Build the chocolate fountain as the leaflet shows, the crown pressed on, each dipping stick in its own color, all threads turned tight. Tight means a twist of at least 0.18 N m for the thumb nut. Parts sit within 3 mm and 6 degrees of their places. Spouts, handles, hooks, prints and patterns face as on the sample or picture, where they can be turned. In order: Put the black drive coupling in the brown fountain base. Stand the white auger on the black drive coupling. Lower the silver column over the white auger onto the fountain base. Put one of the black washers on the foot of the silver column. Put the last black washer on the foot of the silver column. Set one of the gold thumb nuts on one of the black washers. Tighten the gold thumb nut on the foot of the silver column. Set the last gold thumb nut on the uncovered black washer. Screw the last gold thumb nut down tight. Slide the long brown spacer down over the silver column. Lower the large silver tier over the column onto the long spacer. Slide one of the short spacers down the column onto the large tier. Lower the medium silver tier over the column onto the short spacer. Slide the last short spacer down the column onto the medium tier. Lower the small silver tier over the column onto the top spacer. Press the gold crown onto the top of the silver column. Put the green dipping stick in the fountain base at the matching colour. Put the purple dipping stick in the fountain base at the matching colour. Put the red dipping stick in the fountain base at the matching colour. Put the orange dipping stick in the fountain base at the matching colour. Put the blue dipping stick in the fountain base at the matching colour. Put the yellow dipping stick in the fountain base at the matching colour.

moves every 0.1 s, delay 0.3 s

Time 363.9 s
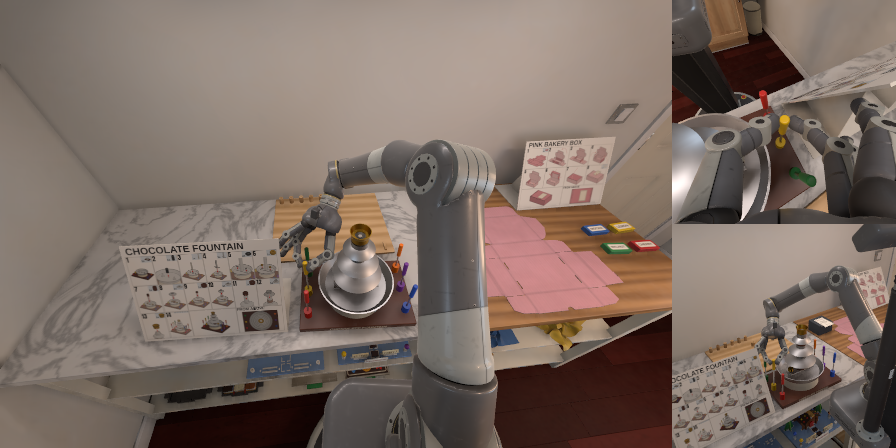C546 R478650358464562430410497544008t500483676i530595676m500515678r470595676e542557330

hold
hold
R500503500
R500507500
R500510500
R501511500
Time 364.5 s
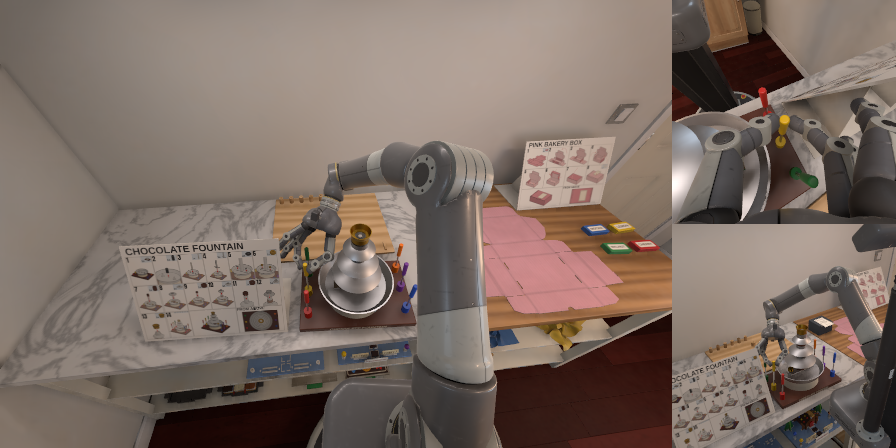C546 R478652358464562430410497544008t500483676i530595676m500515678r470595676e542558331

R501510500
R500508500
R500505500
R500503500
hold
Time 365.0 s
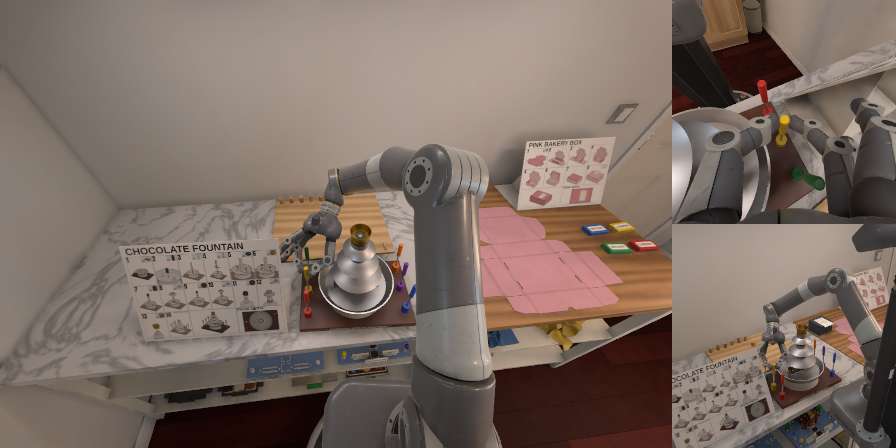C546 R478657358463561430410497544008t500483676i530595676m500515678r470595676e542560333

hold
Rt500507497i500499501m500488495
Rt500502499i500499500m500496498
Rt500499500i500500499m500501500
R500500500500501500500t500498500i500501500m500502500
R499497500t500497500i500501500m500503500
R499493501500500500500t500496500m500504500
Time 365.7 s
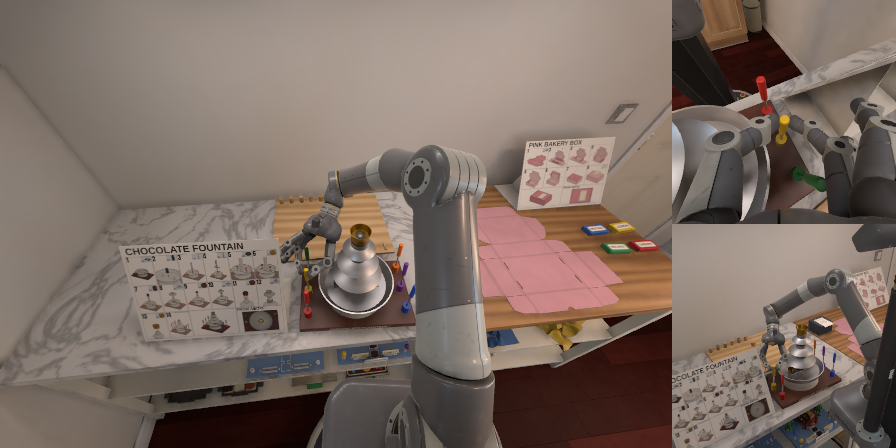C546 R478658358463562430410497544009t500483676i530595676m500515678r470595676e542561334

R498488502t500495500i500514493m500504500r500514492
R498483505i500520489r500520488
R500475511i500519488r500520487
R502469517i500514490r500515490
R505467523i500511492r500510492
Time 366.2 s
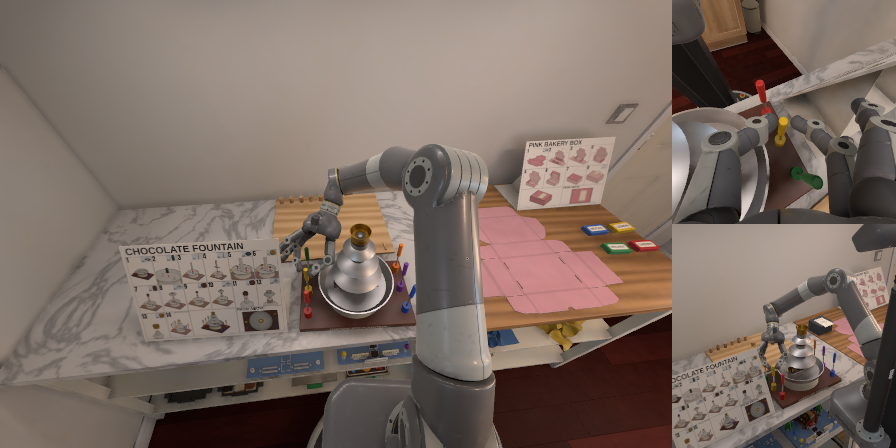C546 R477655359463562430410497544018t500479676i530598675m500520678r470597675e542560333

R507467527r500508494
R508470527i500504497
R508475525
R507483520
R505488514
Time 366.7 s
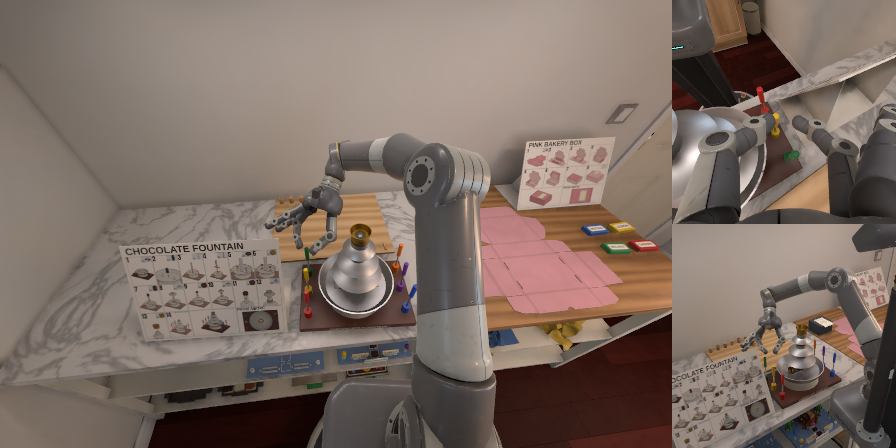C546 R479639369463562431411497545022t500476676i530623659m500521678r470622659e542560333

R503493509
R502495505
R501498502
hold
hold
